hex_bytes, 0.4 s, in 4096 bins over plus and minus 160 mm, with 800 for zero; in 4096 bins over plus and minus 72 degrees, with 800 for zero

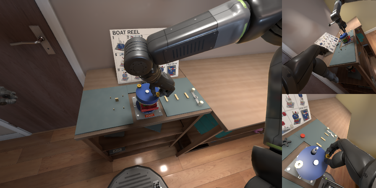R 86 328 289, -3 100 4, 95 2 30, 10, tips 16 33 124, 24 59 126, 6 58 125, -11 43 56, -22 42 51. L -405 274 146, 40 87 31, -68 50 -53, 96, tips 15 12 123, 21 -106 124, 4 -106 125, -13 -107 122, -28 -104 102. Base. Head -13 40. Camera 460, 3 76 65, 100 -4 0

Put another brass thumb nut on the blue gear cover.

8017F07F37F8801819D947F47388418208B283A80A8868368008008008008008007FF8037FF800800800000800800800800800800800800800800800800800800800800800800800800
